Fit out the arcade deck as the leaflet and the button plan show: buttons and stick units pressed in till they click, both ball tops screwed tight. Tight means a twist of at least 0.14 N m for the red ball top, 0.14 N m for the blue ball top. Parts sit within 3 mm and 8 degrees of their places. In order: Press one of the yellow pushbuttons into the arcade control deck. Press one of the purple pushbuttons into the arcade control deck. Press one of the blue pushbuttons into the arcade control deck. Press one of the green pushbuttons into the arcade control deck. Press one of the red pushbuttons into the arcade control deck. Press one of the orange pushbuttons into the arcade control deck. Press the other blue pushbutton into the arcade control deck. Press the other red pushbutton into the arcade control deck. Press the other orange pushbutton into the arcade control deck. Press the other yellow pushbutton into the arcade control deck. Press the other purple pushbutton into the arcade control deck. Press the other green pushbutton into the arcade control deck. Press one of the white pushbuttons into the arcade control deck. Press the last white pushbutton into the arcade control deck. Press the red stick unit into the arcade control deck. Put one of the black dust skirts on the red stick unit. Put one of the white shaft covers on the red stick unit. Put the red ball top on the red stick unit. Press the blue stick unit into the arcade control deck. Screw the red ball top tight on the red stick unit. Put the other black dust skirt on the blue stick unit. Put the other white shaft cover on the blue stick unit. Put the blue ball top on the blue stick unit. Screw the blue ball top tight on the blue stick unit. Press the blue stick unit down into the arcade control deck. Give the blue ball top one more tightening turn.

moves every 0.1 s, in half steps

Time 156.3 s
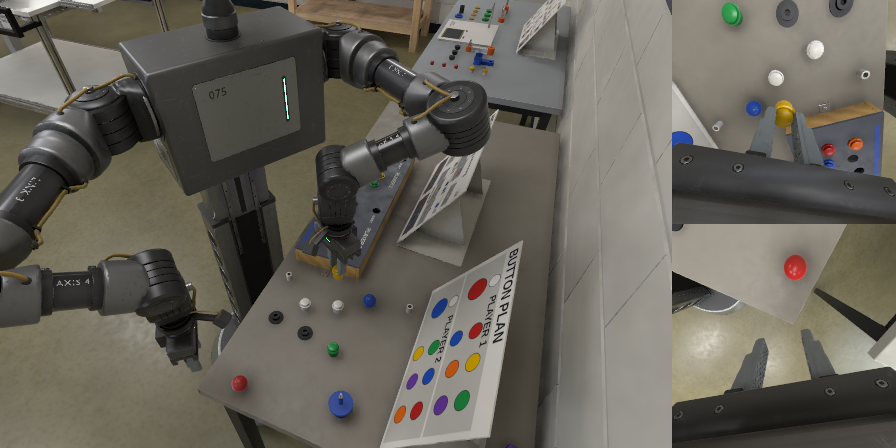C545 R430702351500600500530500404040e390602316 L501694406500600500437500578020e554597412

B513501589
B513501587
B512501586
B512501584
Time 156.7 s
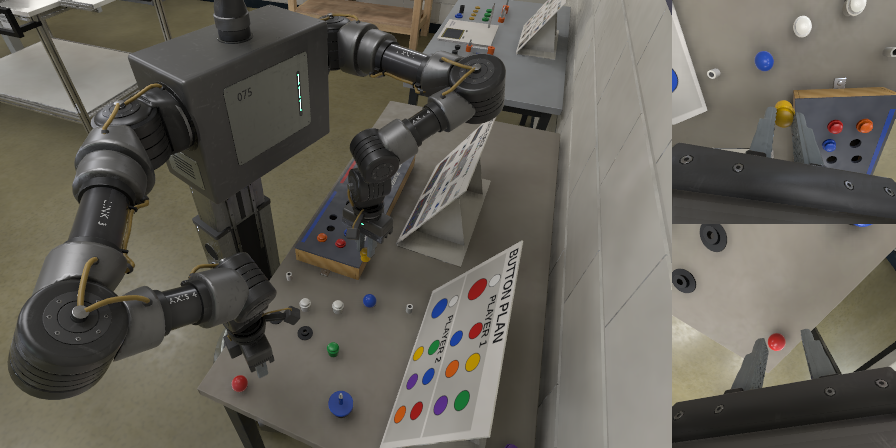C545 R462702349500600500553500415040e432602306 L517694420500600500420500559020e567597440

L499498503 B511501582
B511501578
B510501575
B510501571
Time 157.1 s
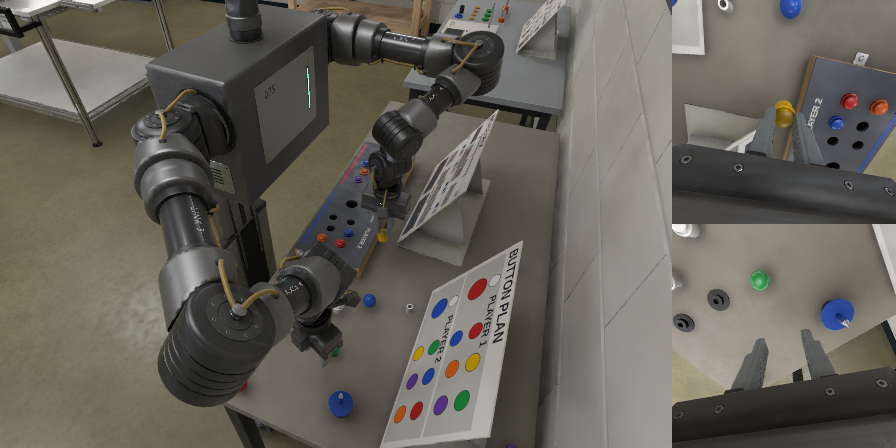C545 R491702355500600500571500429040e472602305 L528693436500600500408500539020e573596467

B509501566
B509501563
B508501556
B507501551
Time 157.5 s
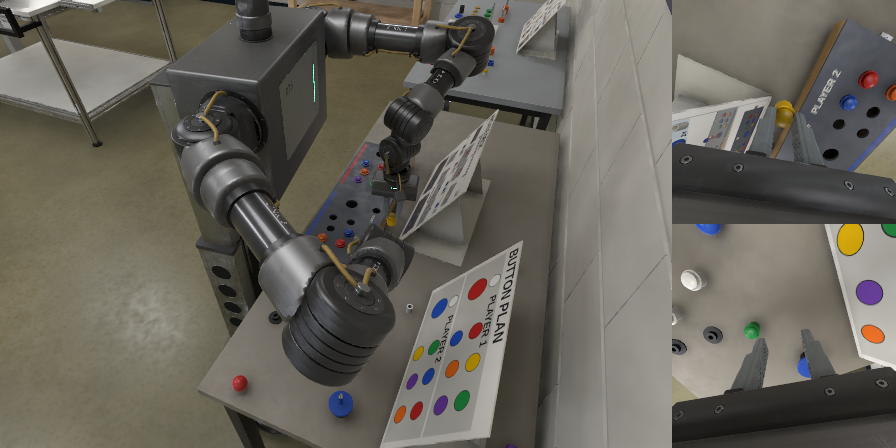C545 R513702363500600500582500443040e503602311 L535694450500600500402500522020e572596488

L499500498 B506501545
R497500499 B505501539
B505501534
B504501526
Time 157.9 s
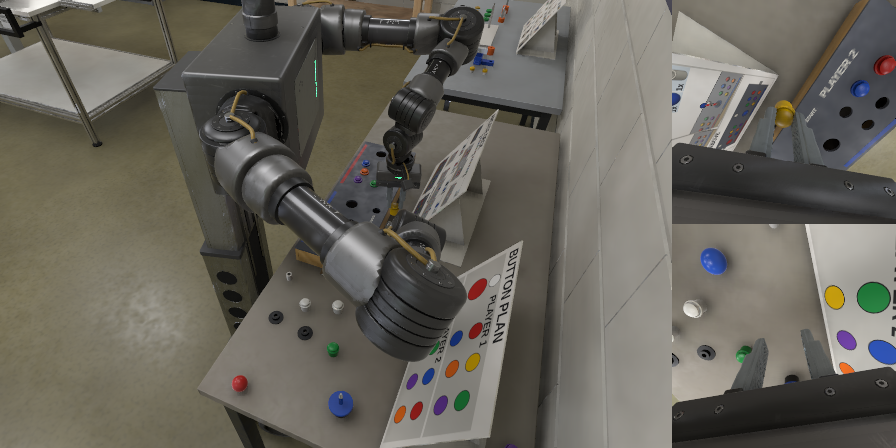C545 R526702371500600500589500453040e522602318 L537694460500600500401500510020e570597502

B503501519
B502501513
R497498497
L499498498
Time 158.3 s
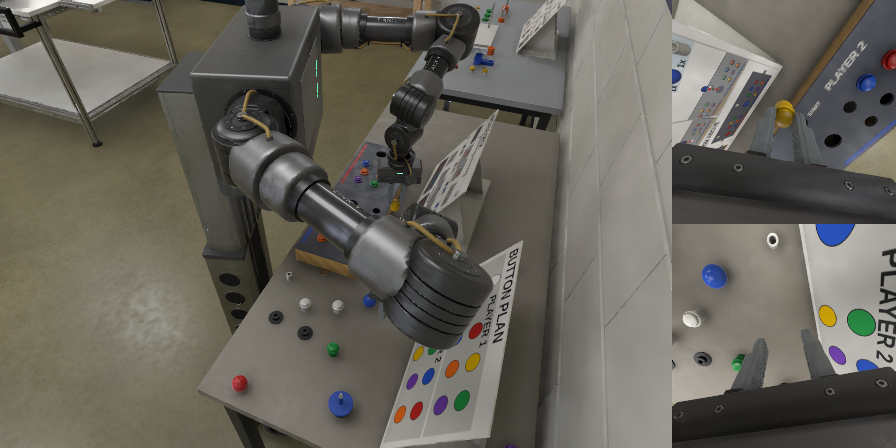C545 R530702374500600500590500457040e528602321 L538694463500600500400500506020e569597507

hold
R500500500
L500500500
hold
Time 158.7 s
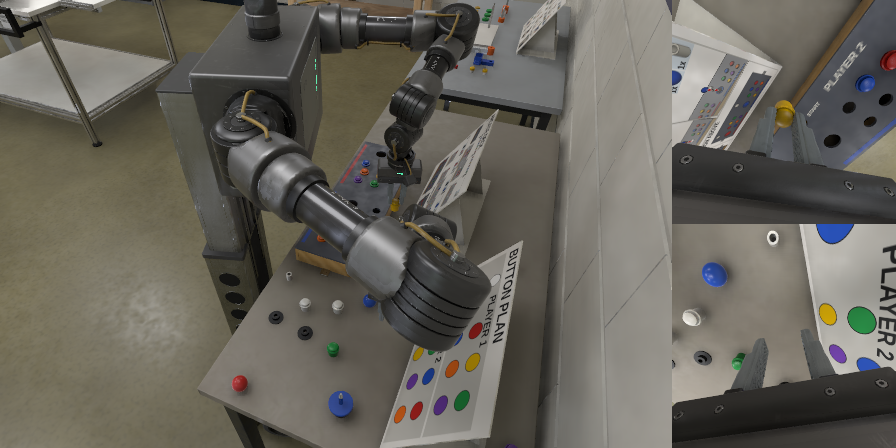C545 R529702374500600500590500457040e528602321 L538693463500600500400500506020e569596507

hold
hold
R507484490 B500500500
R517464479
